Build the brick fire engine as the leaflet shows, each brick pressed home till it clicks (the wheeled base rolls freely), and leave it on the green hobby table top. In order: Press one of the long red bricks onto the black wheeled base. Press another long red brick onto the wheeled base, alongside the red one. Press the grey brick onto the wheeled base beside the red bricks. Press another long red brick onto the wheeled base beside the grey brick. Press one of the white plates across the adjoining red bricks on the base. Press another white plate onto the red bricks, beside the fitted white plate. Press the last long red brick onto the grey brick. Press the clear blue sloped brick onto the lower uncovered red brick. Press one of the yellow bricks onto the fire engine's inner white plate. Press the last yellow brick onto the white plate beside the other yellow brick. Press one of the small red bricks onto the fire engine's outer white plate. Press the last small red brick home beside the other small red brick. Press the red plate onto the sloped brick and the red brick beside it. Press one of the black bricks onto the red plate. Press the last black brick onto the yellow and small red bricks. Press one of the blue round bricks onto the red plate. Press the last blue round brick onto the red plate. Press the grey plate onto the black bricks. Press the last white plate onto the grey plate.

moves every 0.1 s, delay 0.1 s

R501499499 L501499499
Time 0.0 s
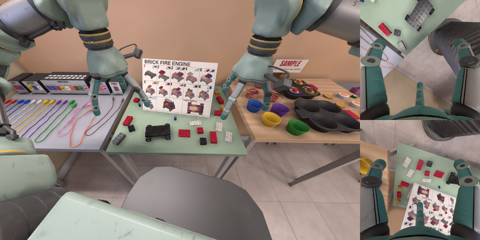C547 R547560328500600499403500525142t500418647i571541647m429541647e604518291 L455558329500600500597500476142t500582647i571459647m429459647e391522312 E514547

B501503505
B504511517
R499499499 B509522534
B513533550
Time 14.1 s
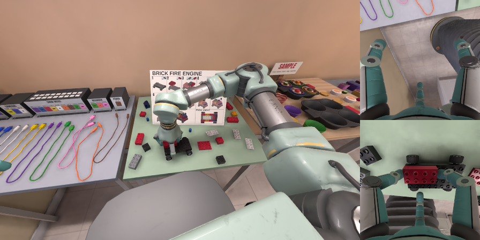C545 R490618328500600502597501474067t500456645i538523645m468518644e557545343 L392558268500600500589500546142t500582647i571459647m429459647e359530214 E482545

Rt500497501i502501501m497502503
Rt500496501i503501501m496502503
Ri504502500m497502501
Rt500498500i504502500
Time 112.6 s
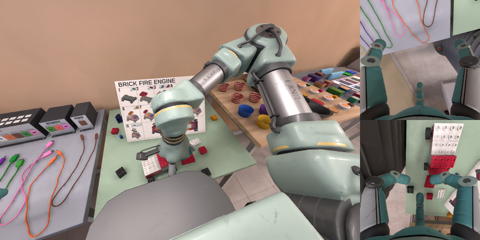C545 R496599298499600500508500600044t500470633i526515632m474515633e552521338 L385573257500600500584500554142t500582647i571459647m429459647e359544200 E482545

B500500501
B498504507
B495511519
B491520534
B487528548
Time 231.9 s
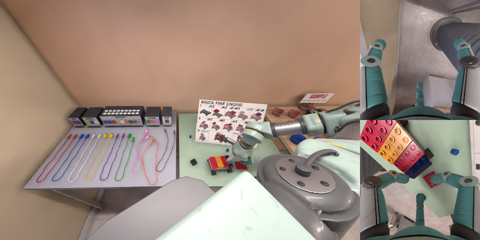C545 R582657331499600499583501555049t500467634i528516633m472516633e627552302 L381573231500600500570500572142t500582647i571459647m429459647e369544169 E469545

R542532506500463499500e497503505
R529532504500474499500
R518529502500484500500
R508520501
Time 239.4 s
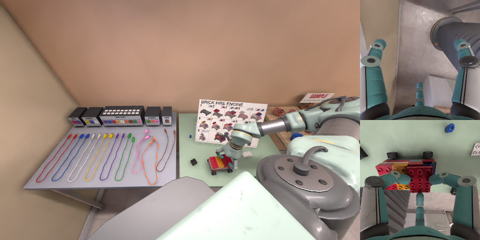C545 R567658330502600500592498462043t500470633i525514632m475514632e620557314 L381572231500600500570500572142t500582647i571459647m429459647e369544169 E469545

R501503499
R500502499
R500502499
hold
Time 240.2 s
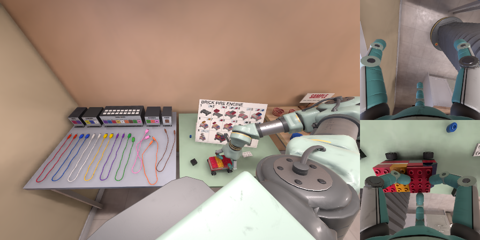C545 R567659330502600500592498462043t500470633i525514632m475514632e620558315 L381573231500600500570500572142t500582647i571459647m429459647e369544169 E469545

R501498499
R501497499
R500497499501501500500
R500498500
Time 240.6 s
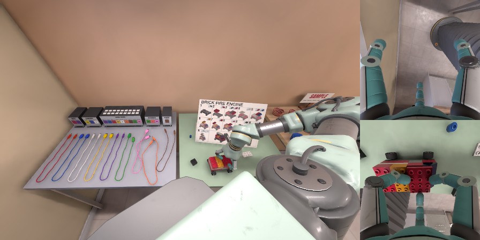C545 R567659330502600500592498462043t500470633i525514632m475514632e620558315 L381572231500600500570500572142t500582647i571459647m429459647e369544169 E469545

R500500499
R500502499501500501500
hold
hold
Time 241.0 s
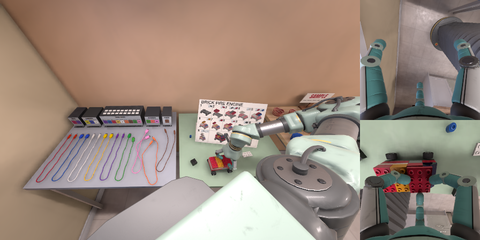C545 R566659330501600501592499461043t500470633i525514632m475514632e620558315 L381572231500600500570500572142t500582647i571459647m429459647e369544169 E469545

hold
hold
hold
R501499499
R501497499
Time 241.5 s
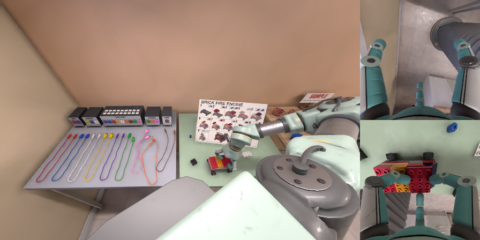C545 R566659330501600501592500461043t500470633i525514632m475514632e620558315 L381572231500600500570500572142t500582647i571459647m429459647e369544169 E469545

R500497499501500500500
R500498500
R500500499501500501500
R500502499
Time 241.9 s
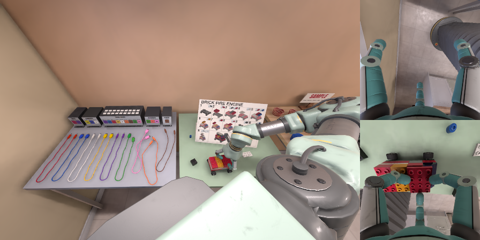C545 R566659330501600502592500461043t500470633i525514632m475514632e620558314 L381572231500600500570500572142t500582647i571459647m429459647e369544169 E469545

hold
hold
hold
hold
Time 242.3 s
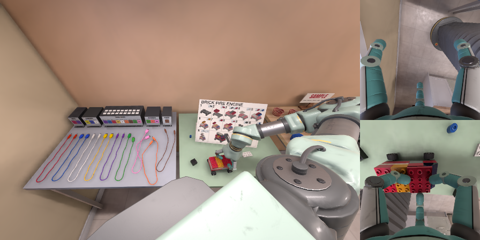C545 R566659330500600502592501461043t500470633i526514632m475514632e620558315 L381572231500600500570500572142t500582647i571459647m429459647e369544169 E469545

hold
Rt500502499i498499500m501499500
R500499499t500500501i499500500m501500500
R500497499t500498500i501501500m499501500
R500495499t500497500i503502500m497501501
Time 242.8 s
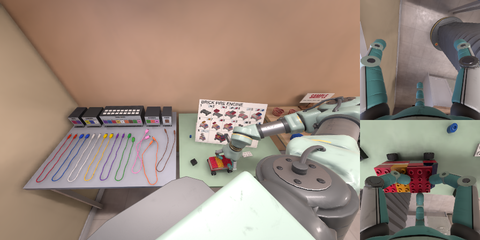C545 R566659330500600502592501461043t500470633i526514633m475515632e620558314 L381572231500600500570500572142t500582647i571459647m429459647e369544169 E469545

Rt500497500m498501500
R500496499t500503499i496498500m504498500
R501497500t500512500i490495500m510495500
Ri490495500m509495500
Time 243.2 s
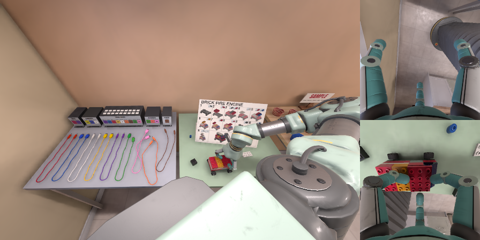C545 R566658330500600502592501461038t500472633i524513633m477513633e620557314 L381572231500600500570500572142t500582647i571459647m429459647e369544169 E469545

R501499501499500500500t500505500i495498500m504497500
R500499502498500501500i499500500
R500499502498500501500t500501498i496498497m504498498
R500499501498500501500t500501500i499499500m501500500
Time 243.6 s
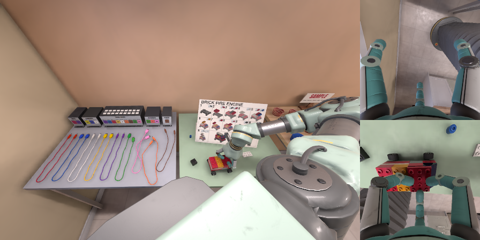C545 R566658331500600501592501461026t500478632i518511632m482510632e620557314 L381572231500600500570500572142t500582647i571459647m429459647e369544169 E469545

R501501500t500502499i496497498m504498498
R500504499t500505498i492495496m508495496
R500508499t500501500i499499500m501499500
R500512499i503502502m497502502
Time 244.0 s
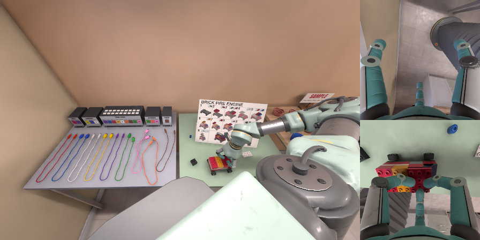C545 R566659331499600500592501461015t500482631i512507630m488507630e620558315 L381572231500600500570500572142t500582647i571459647m429459647e369544169 E469545

R501514499t500498502m495503503
R502518499t500497503i506503504m495503503
R503520499t500496504i507503505m494503504
R504520499t500495506i508503507m493503506
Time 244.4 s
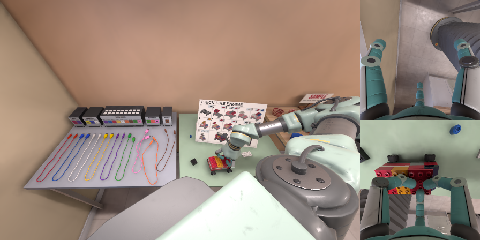C545 R566661332499600501592501461016t500483628i513508628m487508628e620559317 L381573231500600500570500572142t500582647i571459647m429459647e369544170 E469545

R505518499i509503508m492503507
Rt500497505i505501505m496501505
Rt500499503i501499503m499499502
Rt500500503i500499503m501499502
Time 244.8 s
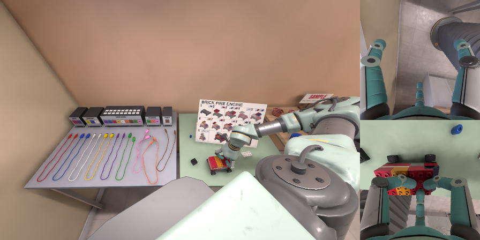C545 R566661333498600501592502461016t500483628i513509627m487508627e620559318 L382573232500600500570500572142t500582647i571459647m429459647e369544171 E469545

Rt500501503i499498503m501498502
Rt500501503i499498502m502498502
Ri500499503
Rm500499504
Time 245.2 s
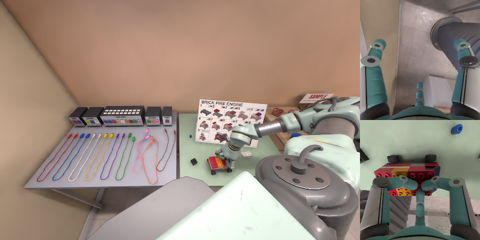C545 R566662332499600501592502461009t500486625i509506625m490506625e619559317 L382573232500600500570500572142t500582647i571459647m429459647e369544171 E469545

Rt500497506i503501505m498501505
Rt500496506i504502505m496502506
R504514498t500495507i505503507m495502507
R504507498i506503507m494503507
R504501498
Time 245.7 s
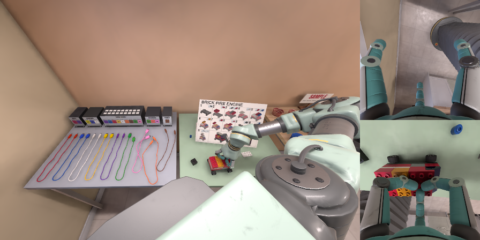C545 R566662332499600501592502461008t500487625i509506625m491506625e619559317 L382573232500600500570500572142t500582647i571459647m429459647e369544171 E469545

R504498498
R503497498t500495506m494503506
R502494499t500494504i506504504m495503504
R500489499t500494503i506504503m495503503
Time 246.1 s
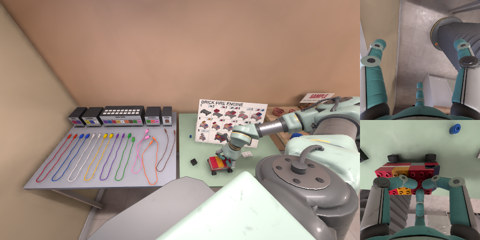C545 R566660331499600500592501461014t500484630i512507630m487508630e619558315 L381572231500600500570500572142t500582647i571459647m429459647e369544169 E469545

R496485499500499500500t500487502i513507502m488507502
R488484500500497500500t500489501i511506501
R475488501500493500500
R461492503500490500500
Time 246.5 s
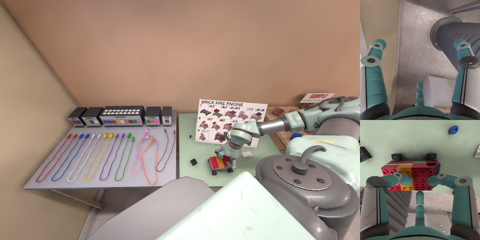C545 R564656331499600500593501463041t500471633i525514632m476514633e619558316 L381572231500600500570500572142t500582647i571459647m429459647e369544169 E469545

R448497504500486500500
R440502504500484500500e455521546
R436508505500483500500
R437515505500483500500
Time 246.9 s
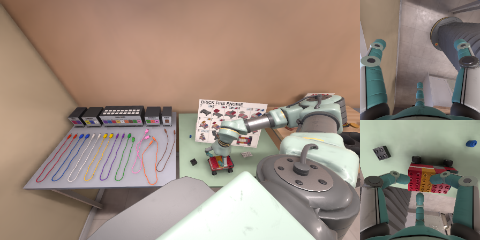C545 R547656332499600499598501478045t500469633i527515633m474515633e606564329 L381572231500600500570500572142t500582647i571459647m429459647e369544169 E469545

R443523504500485500500
R453530502500487500500
R468531501501491500500
R481528500
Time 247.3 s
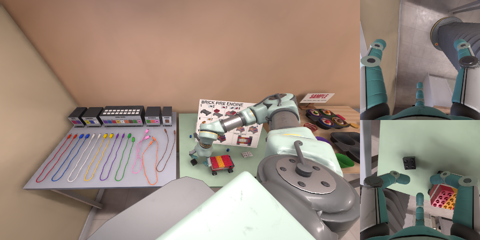C545 R528664334500600499600500495045t500469633i527515633m474515633e589573340 L382573231500600500570500572142t500582647i571459647m429459647e369544169 E469545

R492521499
R497513500500499501500
R500507500
hold
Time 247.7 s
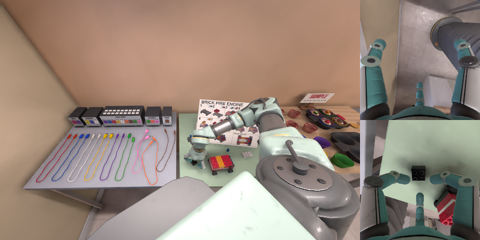C545 R525671334500600499600500499045t500469633i527515633m474515633e585577341 L382572231500600500570500572142t500582647i571459647m429459647e369544169 E469545

hold
R501499499
hold
hold
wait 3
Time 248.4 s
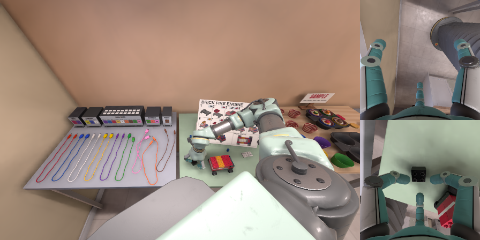C545 R525672334500600499600500499045t500469633i527515633m474515633e585577341 L382573231500600500570500572142t500582647i571459647m429459647e369544169 E469545

R502500499
hold
hold
R501499500
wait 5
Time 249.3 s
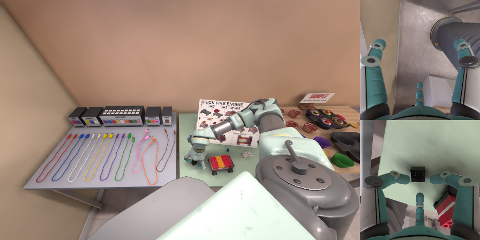C545 R525672334500600499600500499045t500469633i527515633m474515633e585577340 L382573231500600500570500572142t500582647i571459647m429459647e369544169 E469545

R499501499
R498504499
R497509499501500500500
R498513499
R499513499
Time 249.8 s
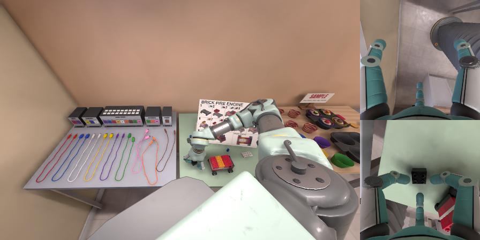C545 R524674334500600500600500499045t500469633i527515633m474515633e584579341 L382573231500600500570500572142t500582647i571459647m429459647e369544169 E469545

R500510500
R500505499500500500500
hold
hold
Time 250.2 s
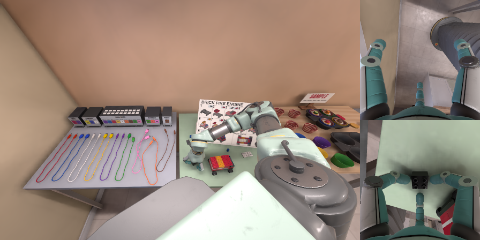C545 R524677334500600500600500499045t500469633i527515633m474515633e583581340 L382573231500600500570500572142t500582647i571459647m429459647e369544169 E469545

Rt500502500i496498500m504498500
Rt500510500i491495500m509495500
Rm504498500
Rt500505500i496497500m505497500
Rt500500498i498497498m501499499
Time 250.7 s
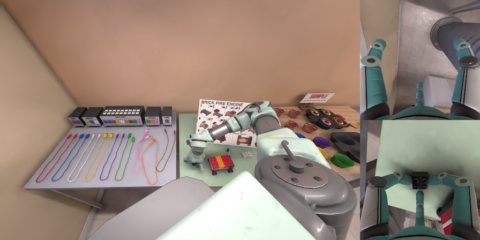C545 R524677334500600500600500499034t500475634i522514634m480512633e583581341 L382573231500600500570500572142t500582647i571459647m429459647e369544169 E469545

Rm502499499
R501498500
R501493500
R501485500
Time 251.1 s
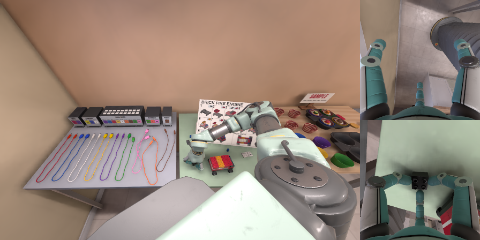C545 R524677334500600500600500499033t500474632i521513633m481511632e583581340 L382573231500600500570500572142t500582647i571459647m429459647e369544169 E469545

R502473499
R505461499500501500500
R514453499500504500500
R526451498500507500500
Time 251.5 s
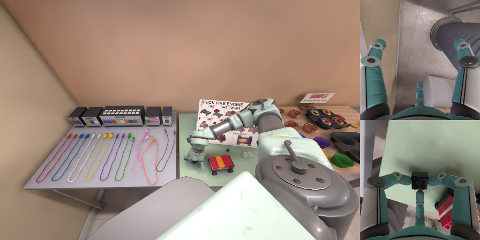C545 R525668334500600500600500498033t500474632i521513633m482511632e587575340 L382573231500600500570500572142t500582647i571459647m429459647e369544169 E469545

R542459496500511500500
R555469495500514500500
R564483495499516500500
R567492495499517500500
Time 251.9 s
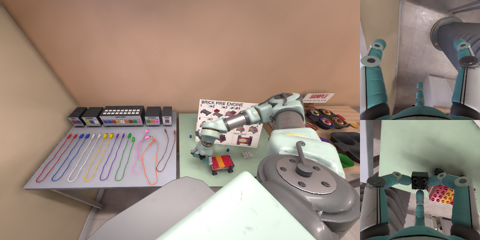C545 R538655333500600500599500485033t500473632i521513633m482511632e605565331 L382573231500600500570500572142t500582647i571459647m429459647e369544169 E469545

R563498496499516500500
R556500496500514500500
R542502497500510500500
R529504497500507499500
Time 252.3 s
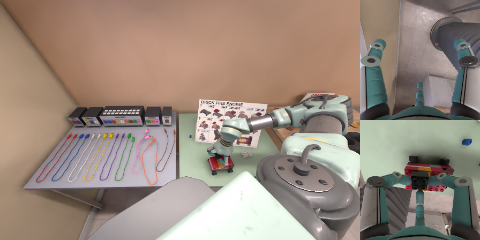C545 R558654332499600499595500468033t500473632i521513633m482511632e618558317 L381572231500600500570500572142t500582647i571459647m429459647e369544169 E469545

R515504498
R507503499
hold
hold
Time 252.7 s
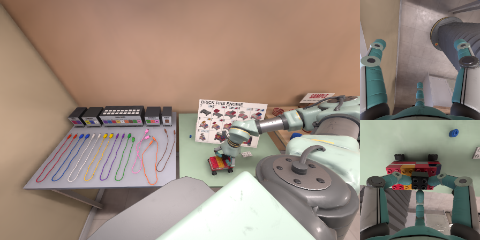C545 R564656332500600499593500463033t500473632i521513633m482511632e620557315 L381573231500600500570500572142t500582647i571459647m429459647e369544169 E469545

R500500499
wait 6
R500498499
hold
hold
R500499499
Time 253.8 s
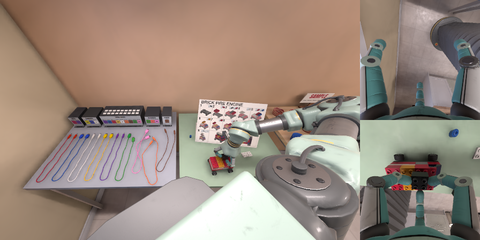C545 R564656332500600499593500464033t500473632i521513633m482511632e619557315 L381572231500600500570500572142t500582647i571459647m429459647e369544169 E469545

hold
hold
R500499499500500501500
hold
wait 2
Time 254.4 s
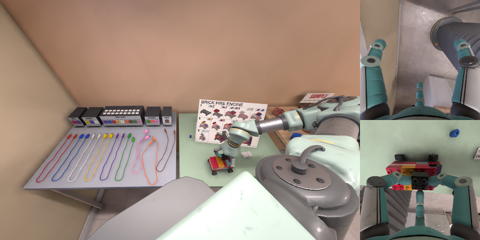C545 R564656332499600499593500464033t500473632i521513633m482511632e620557315 L381572231500600500570500572142t500582647i571459647m429459647e369544169 E469545

R504499494501498500500
R507499489502496500500
R507499488
R504498492501497500500
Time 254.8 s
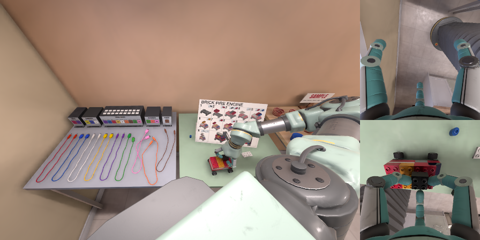C545 R565656329499600501594501466033t500473632i521513633m482511632e621556313 L381572231500600500570500572142t500582647i571459647m429459647e369544169 E469545

hold
hold
R500499500
hold
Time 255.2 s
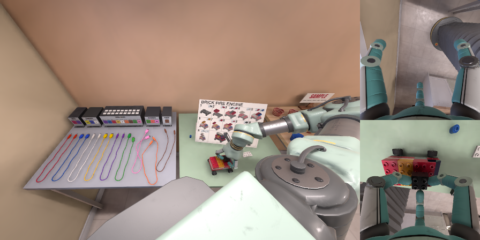C545 R565656329500600501595501468033t500473632i521513633m482511632e621556313 L381572231500600500570500572142t500582647i571459647m429459647e369544169 E469545

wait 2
R501500499
hold
R501501500
R501501500
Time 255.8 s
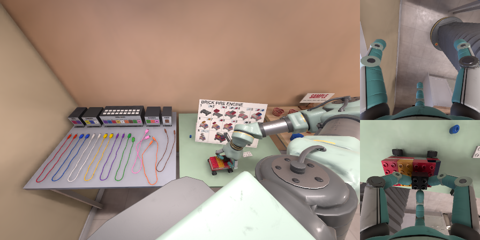C545 R566656329499600501595501468033t500473632i521513633m482511632e621556313 L381572231500600500570500572142t500582647i571459647m429459647e369544169 E469545

R501502499
R501502499
R501502499
R500502499
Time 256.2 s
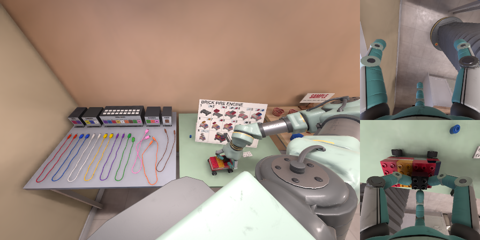C545 R566657329499600501595501468033t500473632i521513633m482511632e621557313 L381572231500600500570500572142t500582647i571459647m429459647e369544169 E469545

hold
R500501499
hold
hold
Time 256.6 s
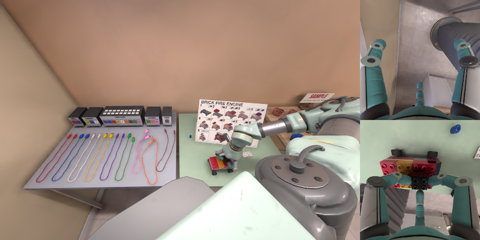C545 R566658329499600501595501468033t500473632i521513632m482511632e621557314 L381573231500600500570500572142t500582647i571459647m429459647e369544169 E469545

hold
Rt500501500i500498500
Rt500500501i499500500
Rt500498500i501501500m499501500
Rt500497500i503502500m497502500
Rt500496500i504502500m496502500
Rt500497500m495503500
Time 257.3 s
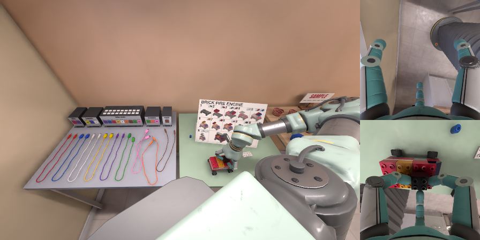C545 R566658329500600501595501468037t500471632i523514632m480512632e620557314 L381572231500600500570500572142t500582647i571459647m429459647e369544169 E469545

Rt500499500m495503500
Ri501500500
R500496499t500501500m498501501
R501492499
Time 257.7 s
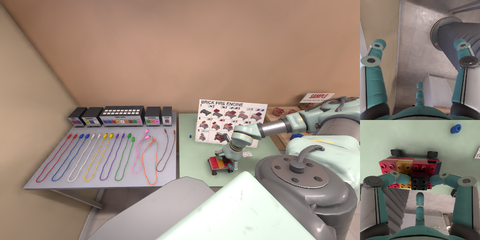C545 R566658329500600501595501468044t500469633i525515632m475515632e620557314 L381572231500600500570500572142t500582647i571459647m429459647e369544169 E469545

R501489499i501500500
R501487499
R500489499t500510500i493495500m507496500
R500492500t500513500i490494500m511494500
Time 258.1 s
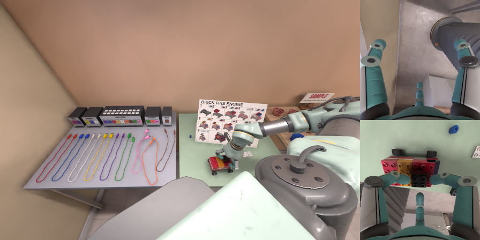C545 R566655329499600501595501468043t500470632i526515632m475515633e622555312 L381572231500600500570500572142t500582647i571459647m429459647e369544169 E469545

R500496501t500512500i490494500m511494500
R500498501t500509500i489494500m511494500
R500499501t500507500i496497500m505497500
R500499501499500500500t500501500i495497500m505497500
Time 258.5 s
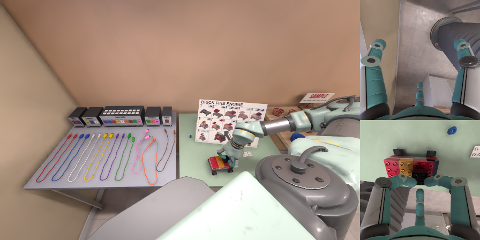C545 R566653329499600501595501468014t500485633i513508633m487508633e622555312 L381572231500600500570500572142t500582647i571459647m429459647e369544169 E469545

R500499502t500502500
R499499502t500501498i495497497m505497497
Rt500502500i498499500m501499499
R499499501
